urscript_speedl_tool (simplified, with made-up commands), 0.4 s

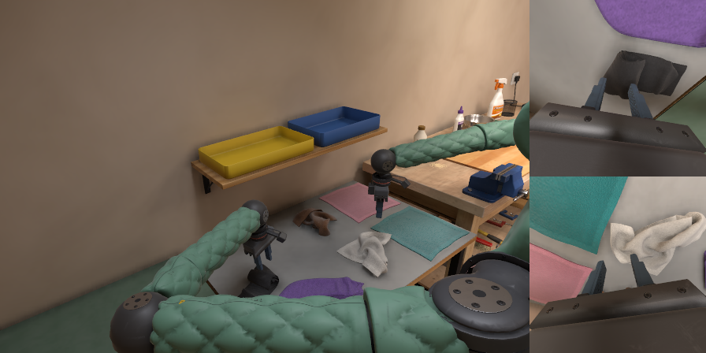R 393 723 1142, 0 100 0, -26 0 -97, 44. L -51 768 935, 9 99 12, -62 15 -77, 40. Camera 856, -3 43 90, 100 6 0

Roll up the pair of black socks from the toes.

right: speedl(in_tool([0.001, -0.001, 0.000, 0.00, 0.00, 0.00]), a=5)
right: rq_move(153)
left: speedl(in_tool([0.000, -0.022, -0.002, -0.16, 0.01, 0.02]), a=5)
left: rq_move(162)
